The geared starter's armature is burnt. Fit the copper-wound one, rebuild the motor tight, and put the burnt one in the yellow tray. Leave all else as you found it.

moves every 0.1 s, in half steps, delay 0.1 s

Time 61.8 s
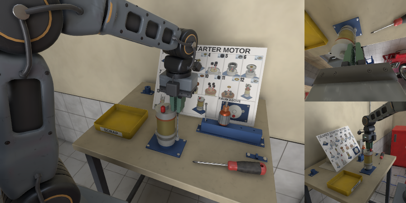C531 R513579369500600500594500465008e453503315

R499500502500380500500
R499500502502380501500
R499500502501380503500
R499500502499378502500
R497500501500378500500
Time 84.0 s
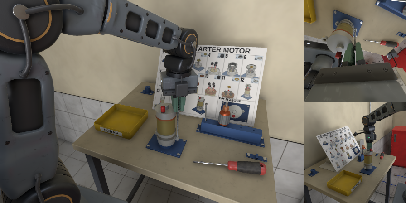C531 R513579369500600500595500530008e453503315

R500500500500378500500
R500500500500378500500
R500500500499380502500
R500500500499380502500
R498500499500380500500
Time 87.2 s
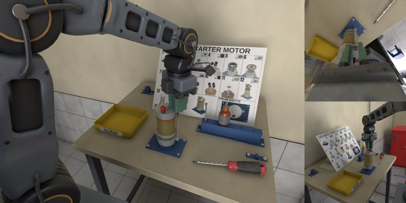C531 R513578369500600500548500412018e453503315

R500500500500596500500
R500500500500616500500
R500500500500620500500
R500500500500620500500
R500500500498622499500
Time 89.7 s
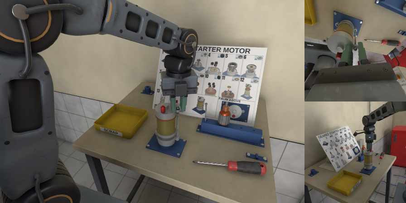C531 R513579369500600500598501482018e453503315

R500500500500572500500
hold
R500500500500504500500
hold
hold
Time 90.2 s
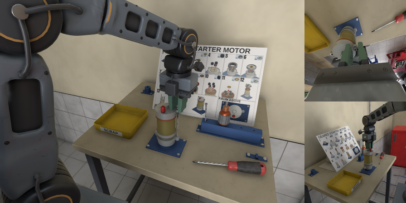C531 R513579369499600500582501442018e453503315

R500500500500500500482
hold
hold
hold
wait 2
R500500500500492500500
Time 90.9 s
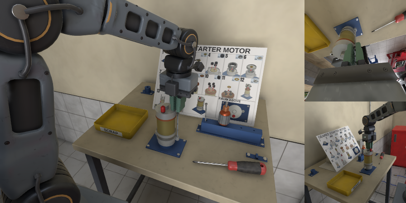C531 R513579369499600500582501442008e453503315

R500500500500452500500
R500500500500410500500
R500500500500390500500
R500500500500384500500
R500500500500384500500
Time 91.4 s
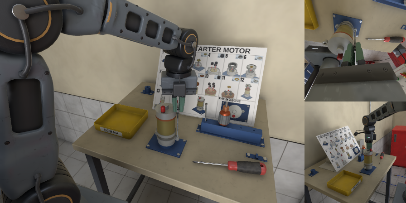C531 R513579369500600500599500516008e453503315

R500500500500386500500
R500500500500386500500
R500500500500384500500
R500500500500384500500
R498500499500384500500
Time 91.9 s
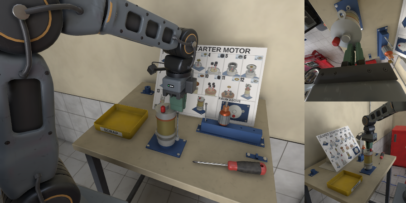C531 R513579369500600500534500594008e453503315

R498500499500386500500
R498500499499384502500
R498500499499384502500
R498500499500384500500
R498500499500384500500
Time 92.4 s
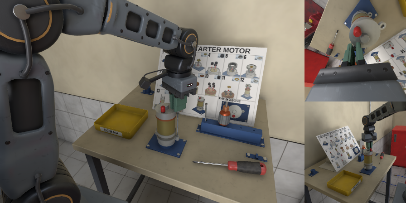C531 R513579369500600500434500575008e453503315

R498500499499384502500
R498500499499386502500
R498500499500386500500
R500500500500386500500
R500500500499384502500
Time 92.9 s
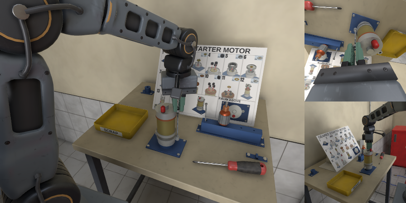C531 R513579369500600500402500478008e453503315

R500500500499384502500
R500500500500386500500
R500500500502386501500
R500498500502392501500
R500496500500432500500
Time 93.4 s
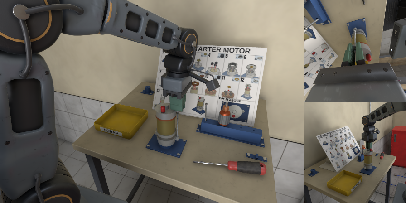C531 R513578369499600500470500404008e453503315

R500494500500476500500
R500496500500496500500
hold
hold
R500476500
R500450500
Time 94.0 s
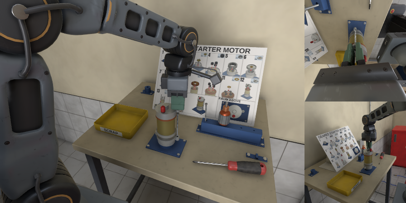C531 R513577369499600500481500402008e453503314

R500420500
R500400500
R501390498
R509396499
R543440505500506500500
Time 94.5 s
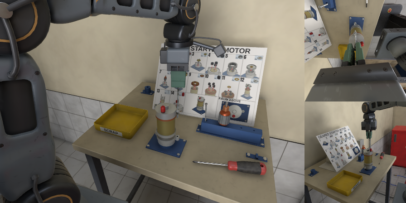C531 R513553369500600500481500402008e451502312

R580492510500510500500
R604528511499512502500
R608540511500514500500
R608544511499514497500
R608546511499514497500
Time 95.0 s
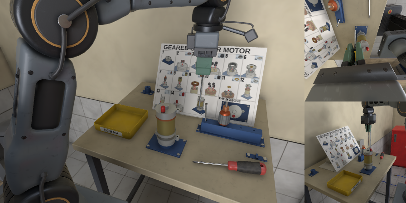C531 R536554371499600500472500404008e470509323

R608546511500514500500
R606546512500514500500
R599552512501514498500
R587558509501512498500
R557558504
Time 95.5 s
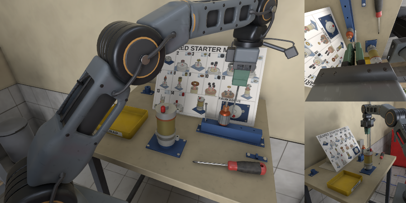C531 R563566374499600500460499408008e493529333

R527550503
R507528503
R502510501
R500502500500502500500
hold
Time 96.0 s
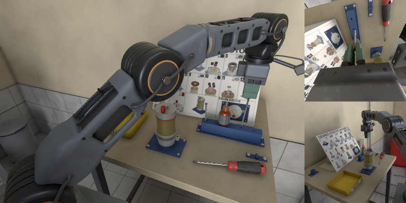C531 R569574375499600500458500409008e496533334

hold
hold
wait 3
R504506506
R507514509
R507518509
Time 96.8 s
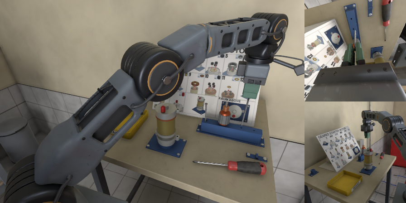C531 R570575375499600500458500409008e497534334

R502516505
R501516503
R500516500
R500510500
hold
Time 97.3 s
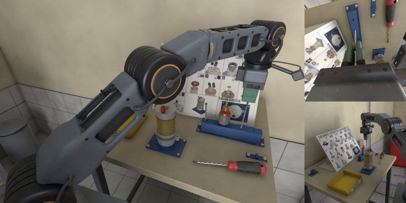C531 R570580376499600500458500409008e497535335

hold
R500516500
R500532500
R500538500
R500534500
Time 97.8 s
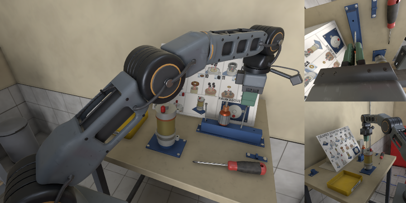C531 R570584377499600500458499409008e497535335

R500524500
R500516500
hold
R500504500
hold
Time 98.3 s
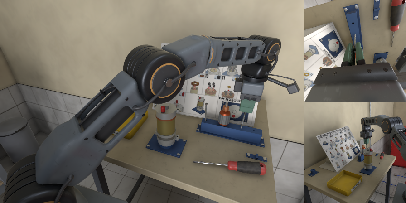C531 R570589376499600500458500409008e497535335

hold
R500504500500500500540
R500504500500500500540
R500504500500500500540
R500504500500500500540
R500504500500500500540
R500500500500500500540
R500498500500500500540
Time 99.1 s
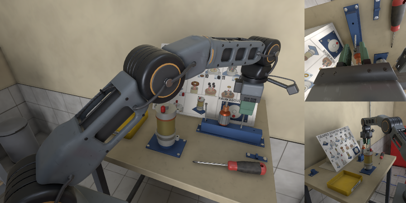C531 R570589376500600500458500409034e497535335

R500500500500500500540
R500500500500500500540
R500500500500500500532
hold
hold
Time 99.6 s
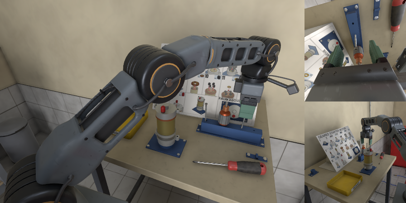C531 R570589376500600500458500409079e497535335

hold
hold
R500488500
R498468499
R479456498
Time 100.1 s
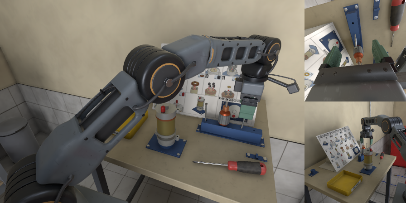C531 R570586376500600500458500409084e497534334

R448456495
R418464494
R403472494
R399476492
R397476491
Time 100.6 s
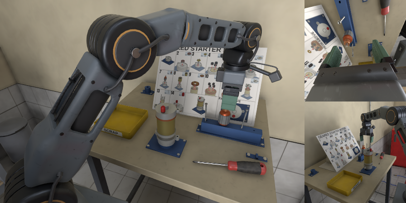C531 R549577375500600500458500409084e479516328

R395478491
R395478492
R396478493
R397478491
R399478492
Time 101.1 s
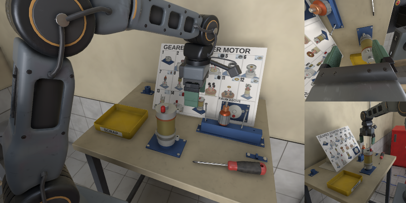C531 R521571372500600500457500409084e458504318

R405478493
R424492494
R451512497
R476518501
R491510501
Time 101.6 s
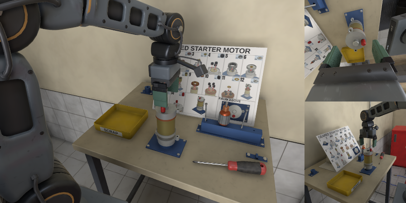C531 R504571371500600500457500409084e448502311

hold
hold
R500500500500498500500
R500500500
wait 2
R500514500
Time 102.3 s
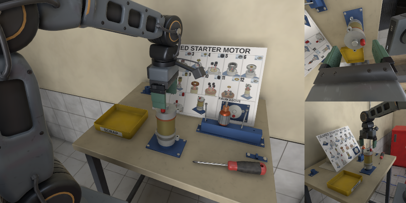C531 R504571371500600500458500409084e448502311

R500532500
R502544501
R502546501
R500538500
R498528499
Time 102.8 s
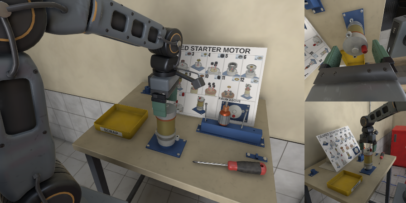C531 R504581371500600500458500409084e450502313

R500512500
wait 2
R500500500
R500500500500500500460
R500500500500500500460
R500500500500500500460
hold
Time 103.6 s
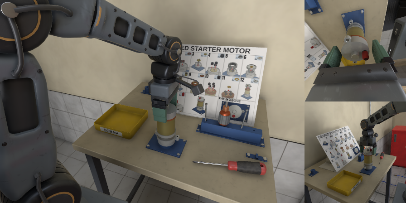C531 R504583371500600500458500409084e450502313

R500500500500500500460
R500500500500500500460
R500500500500500500490
R500500500500500500490
R500496500500500500490
R500480500
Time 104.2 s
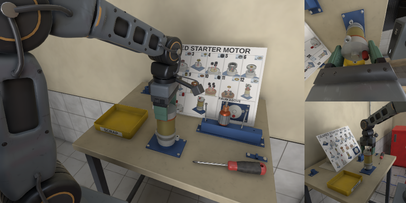C531 R504583371500600500458500409066e450502313

R503460499
R516444498
R535440495
R562458492
R585482488
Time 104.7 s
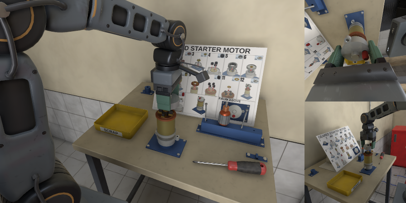C531 R509571370500600500458500409066e451502313

R597502487
R592516487
R572544489
R551572493
R527590498
